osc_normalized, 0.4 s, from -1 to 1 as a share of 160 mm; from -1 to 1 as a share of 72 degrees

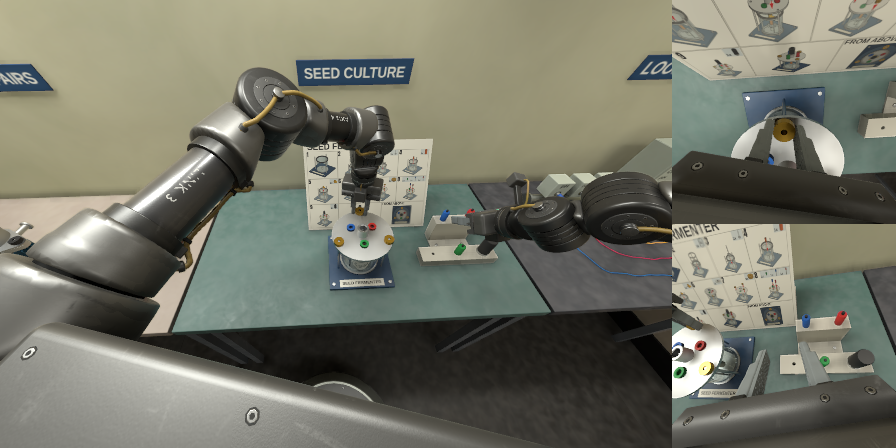R 577 -238 246, 65 29 -70, 40 -92 0, 42. L 623 40 169, 0 0 -100, -5 -100 0, 27. Base. Camera 126 16 685, 63 13 -76, 20 -98 0

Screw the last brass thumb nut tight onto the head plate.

[0.000, 0.000, 0.000, 0.000, 0.000, 0.000, 0.23, -0.001, 0.005, -0.007, 0.005, -0.001, -0.634, 0.58, 0.000, 0.000, 0.000]
